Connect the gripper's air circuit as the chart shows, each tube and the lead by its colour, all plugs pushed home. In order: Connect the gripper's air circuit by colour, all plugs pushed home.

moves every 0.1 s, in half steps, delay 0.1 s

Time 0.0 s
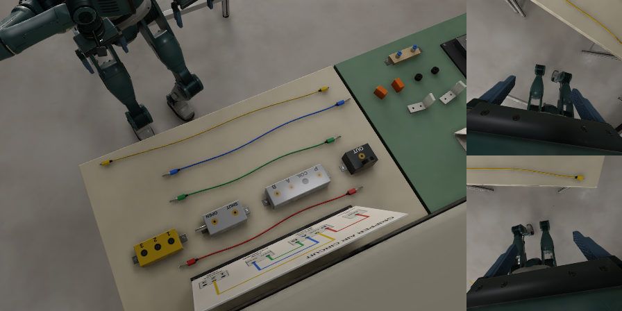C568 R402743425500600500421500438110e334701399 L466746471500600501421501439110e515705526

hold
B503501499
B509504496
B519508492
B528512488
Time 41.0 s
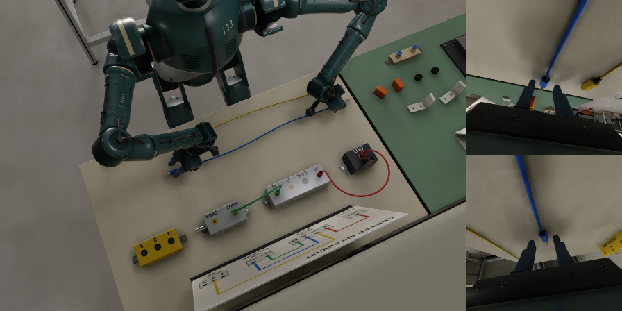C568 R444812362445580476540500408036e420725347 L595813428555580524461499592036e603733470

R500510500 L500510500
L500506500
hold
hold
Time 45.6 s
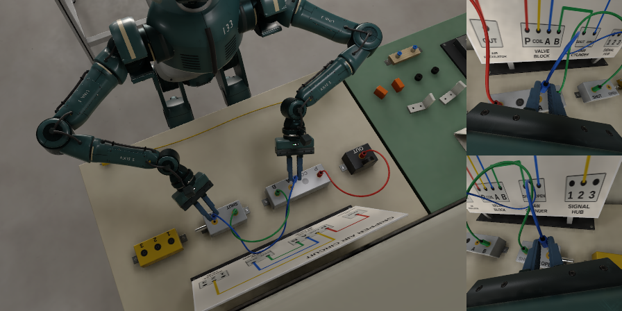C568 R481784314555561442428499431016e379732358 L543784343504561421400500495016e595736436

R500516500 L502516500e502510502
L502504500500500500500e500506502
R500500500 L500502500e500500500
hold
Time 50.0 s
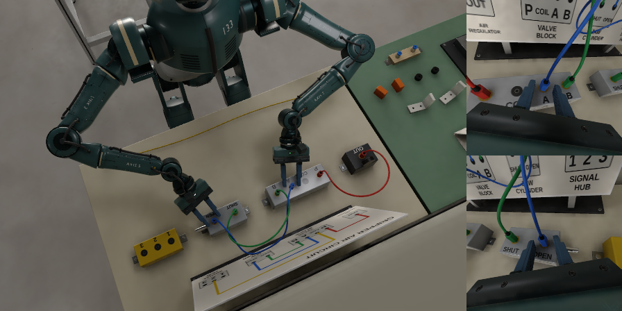C568 R479802316555561443428500431036e381742358 L543801345505561421400500494036e594748437

R470464530 L497464542e516476525
R474470524 L499470534
R489486511 L499486516
hold
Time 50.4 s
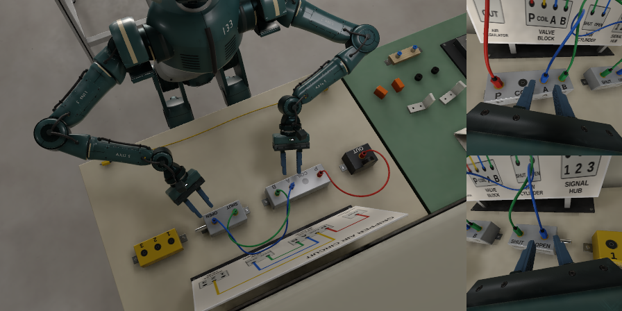C568 R474795322555560443428500431036e374738362 L542794353505561421400500494036e597744442

hold
R500500500
R500500502
hold
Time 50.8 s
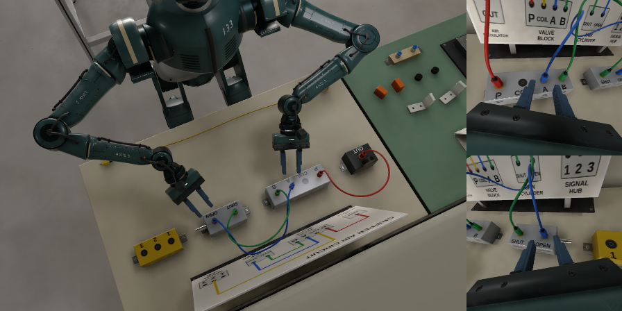C568 R474795322555560443428500431036e373738362 L542794353505561421400500494036e597744442

hold
B499500500
B492503500
R500500502 B479508500
B465513501
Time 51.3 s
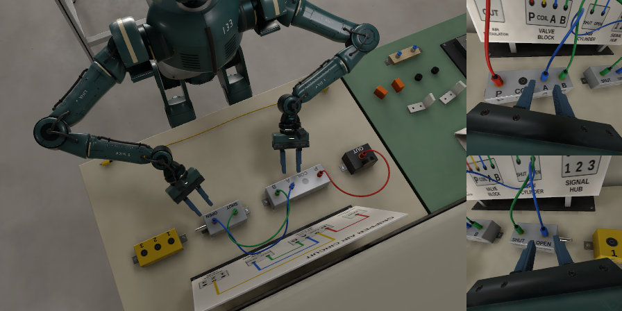C568 R474795324555561443428500431036e373738364 L542795355505561421400500494036e597744443

L500496504498500500500 B454517501
L500498502 B448519501
B447520501
B451518501
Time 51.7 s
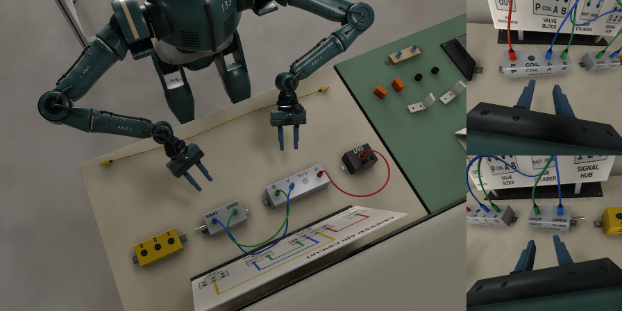C568 R473795346555560443428500431036e372738383 L541794377505560420400500494036e596744463

B459515500
B471511500
B485506500
hold
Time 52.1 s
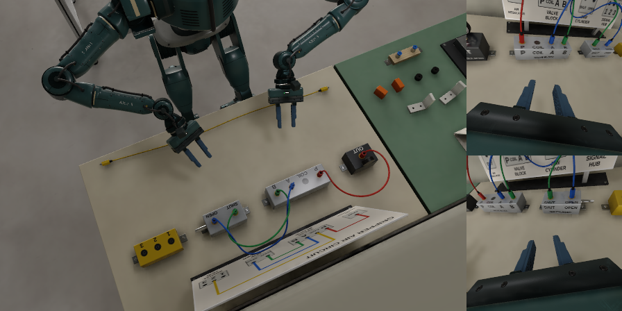C568 R472795364555560443428500431036e372738403 L541794395505560420400500494036e595744483

hold
hold
hold
hold
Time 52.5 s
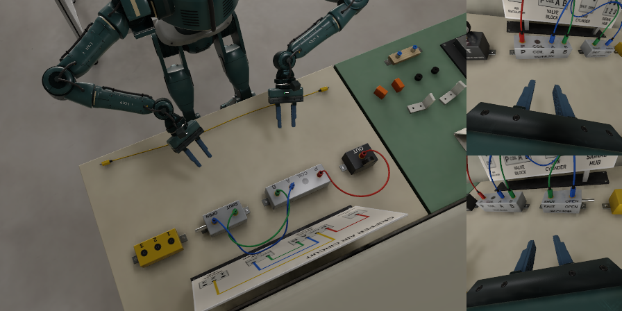C568 R472795363555560443428500431036e372738403 L541794394505560420400500494036e595744484

hold
R490484505501496508500 L501486510506506497500
R477468512504490518500 L502468520515510491500
R466458517506486525500 L506456529521514486500
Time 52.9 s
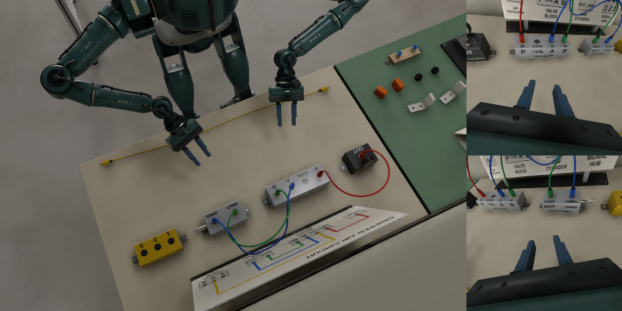C568 R471793364554563445430498429036e371737404 L541792396504563422400502496036e595743484

R458454517506484529500 L507454531526518482500
R455454514507482533500 L511456533528520482500
R451460514507482533500 L513460533530520482500
R449466510507482533500 L517466532530520482500
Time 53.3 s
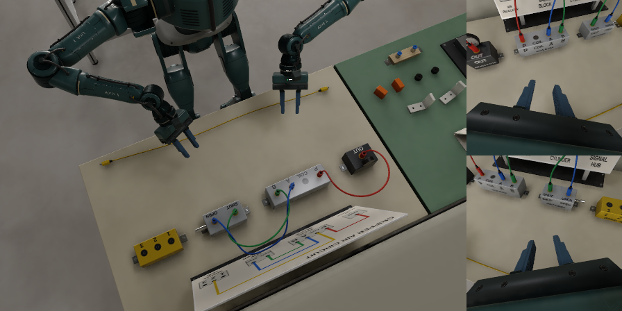C568 R462783368545577454441487421036e366727408 L543783403503576435402515512036e597731487

R447470508507482533500 L522472530528518482500
R446476503509482533500 L526478528528518482500
R442482501509482533500 L528482528530520482500e498464506
R440488497507482533500 L532488527530520482500
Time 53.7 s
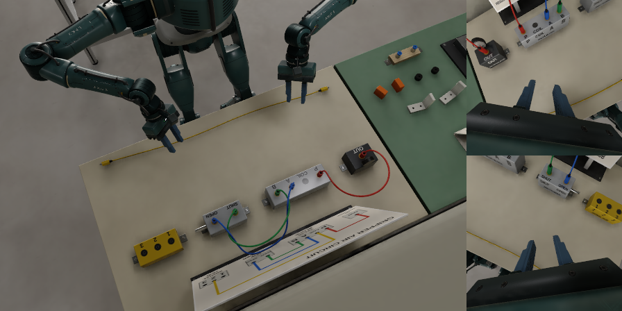C568 R450777369531588464456480412036e363723412 L548777409506587452407523530036e597722489

R438492495505482533500e498488506 L534494527528520482500
R436496493507484533500e496488506 L536498527528520482500
R432498492507484533500e496494506 L538500529528518482500
R432502494507482533500 L536502529528518482500
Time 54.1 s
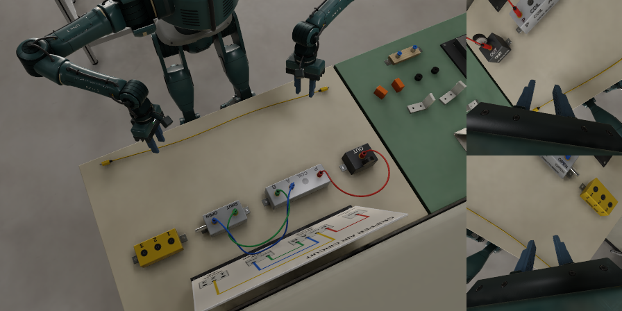C568 R436775368513595472474476406036e361721413 L556775416512594470417527549036e597717490

R430506498507482533500 L536506531528520480500
R430508500507484533500 L537510533528520480500
R428510500507484531500 L537510535528518482500
R426514500505482531500 L537514537528518482500
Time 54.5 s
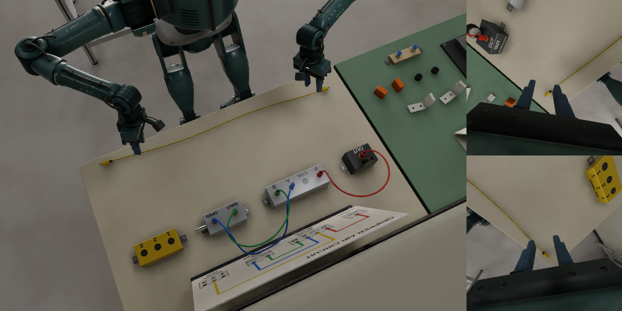C568 R421776368492597478493478403036e360722415 L564777423523597487430526566036e596716490

R424516502505482533500 L537518539528518482500
R421520503507484533500 L537522541528518482500
R421524505507484533500 L537524543528520480500
R423528506507482533500 L535530543528520480500
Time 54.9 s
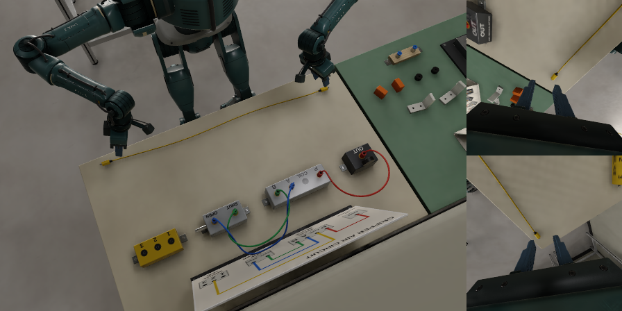C568 R404781369472594481511484402036e356725418 L572781431535594503443519580036e596716490

R425536506507482533500 L535538543528518482500
R429548506505484533500 L533550541528518482500e499510490
R437558505505484531500 L529562537528520482500e496512480
R456562502506486525500 L520562524523516486500
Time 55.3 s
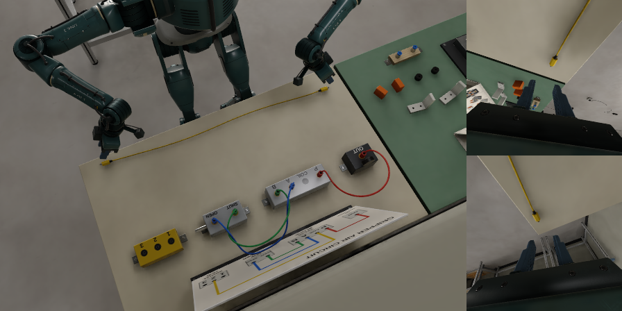C568 R388790370452586481527493404036e353728422 L580790441549586515458508590036e597718489

R474560502504490518500 L511558513515510489500
R488544501501494510500 L505544506509506493500
R496528502499496506500 L502528502504504496500
R500512500 L500514500
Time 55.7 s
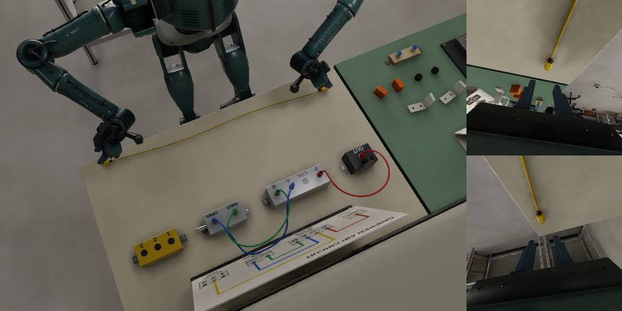C568 R382801371444580480534500406036e355730421 L582802443556580521465500594036e595723483

hold
hold
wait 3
R502500498 L500500498
hold
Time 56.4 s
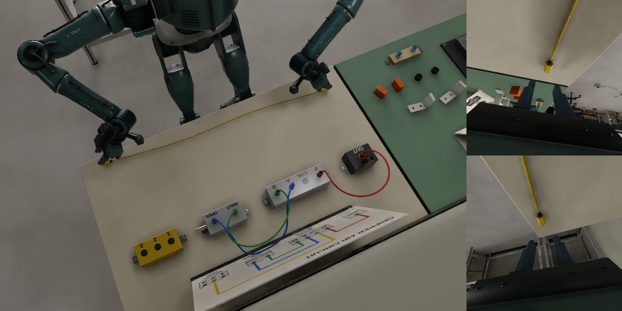C568 R382802371443580479534500406036e355731420 L582803443557580520466500594036e595724482

hold
hold
R504520500 L500518502
R506538501 L500538502502500500500
